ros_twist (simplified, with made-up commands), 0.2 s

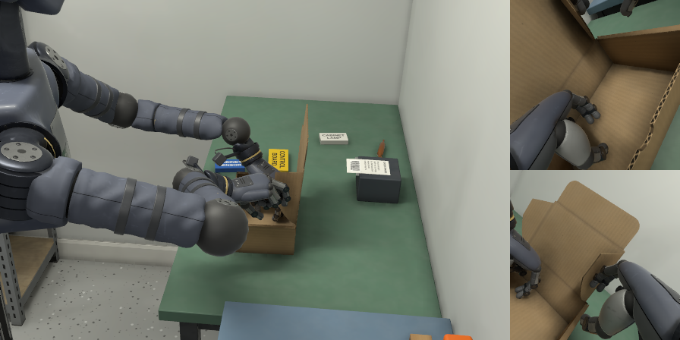R 548 59 931, 51 13 -85, 85 8 52, 46, tips 15 17 124, 23 77 126, 6 78 126, -10 40 66, -22 39 60. L 576 209 817, 1 0 -100, -72 70 -1, 40, tips 14 -19 123, 23 -75 125, 6 -73 125, -10 -41 61, -21 -40 55. Base. Camera 240 -1197 1785, 18 84 -50, 98 -20 2

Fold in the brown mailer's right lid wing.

right_twist: {linear: {x: -0.027, y: -0.066, z: 0.016}, angular: {x: -0.18, y: 0.59, z: 0.15}}
right_gripper: {position: 0.046}
right_thumb: {thumb_x: 0.000, thumb_y: 0.000, thumb_z: 0.000}
right_index: {index_x: 0.000, index_y: 0.000, index_z: 0.000}
right_middle: {middle_x: 0.000, middle_y: 0.000, middle_z: 0.000}
right_ring: {ring_x: 0.000, ring_y: 0.000, ring_z: 0.000}
right_little: {little_x: 0.000, little_y: 0.000, little_z: 0.000}
left_twist: {linear: {x: 0.000, y: 0.000, z: 0.000}, angular: {x: 0.00, y: 0.00, z: 0.00}}
left_gripper: {position: 0.025}
left_thumb: {thumb_x: 0.000, thumb_y: 0.000, thumb_z: 0.000}
left_index: {index_x: 0.000, index_y: 0.000, index_z: 0.000}
left_middle: {middle_x: 0.000, middle_y: 0.000, middle_z: 0.000}
left_ring: {ring_x: 0.000, ring_y: 0.000, ring_z: 0.000}
left_little: {little_x: 0.000, little_y: 0.000, little_z: 0.000}
cmd_vel: {linear: {x: 0.000, y: 0.000}, angular: {z: 0.00}}
